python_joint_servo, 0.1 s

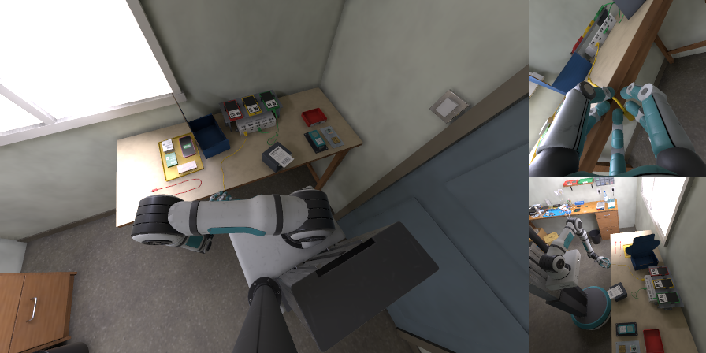R joints -68 75 105 -70 78 13, 389 198 831, 73 -66 -20, 0 29 -96, 27, tips 0 -22 147, 20 -6 147, 13 17 147, -12 17 146, -20 -6 147. Torso joints 766. Base. Camera -2 162 1692, 42 -21 -89, -44 -90 0
arm.servo_j([-1.185, 1.307, 1.837, -1.224, 1.366, 0.219])
arm.gripper.move(0.027)
arm.move_thumb(0.000, -0.022, 0.147)
arm.move_index(0.020, -0.006, 0.147)
arm.move_middle(0.013, 0.017, 0.147)
arm.move_ring(-0.012, 0.017, 0.146)
arm.move_little(-0.020, -0.006, 0.147)
torso.move(0.766)
base.move(0.000, 0.000, 0.000)

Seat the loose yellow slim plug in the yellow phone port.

arm.servo_j([-1.177, 1.310, 1.837, -1.232, 1.364, 0.222])
arm.move_thumb(0.000, -0.021, 0.147)
arm.move_middle(0.012, 0.017, 0.147)
arm.move_ring(-0.012, 0.017, 0.147)
arm.move_little(-0.020, -0.007, 0.147)
